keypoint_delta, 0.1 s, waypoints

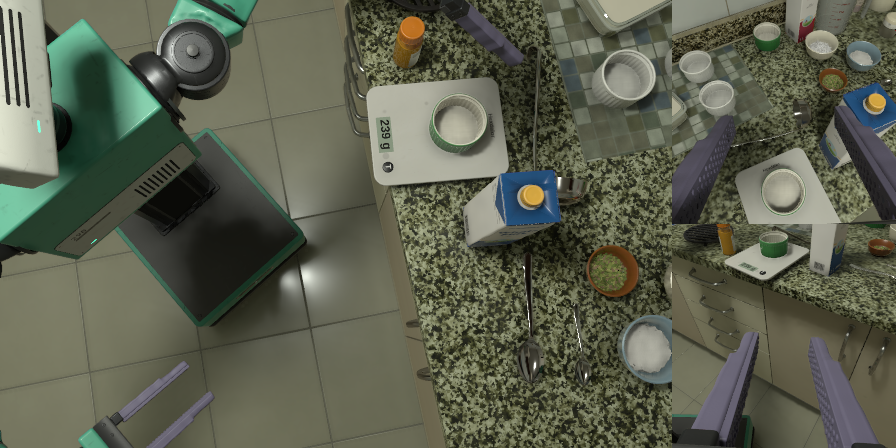R -192 766 -88, 67 41 63, 65 10 -75, 40. L 203 600 329, 74 61 -28, -28 -10 -95, 80. Camera 974, -1 99 16, 100 1 0

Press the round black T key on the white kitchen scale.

R523507538524500474472493535 L500500500500501501500501501
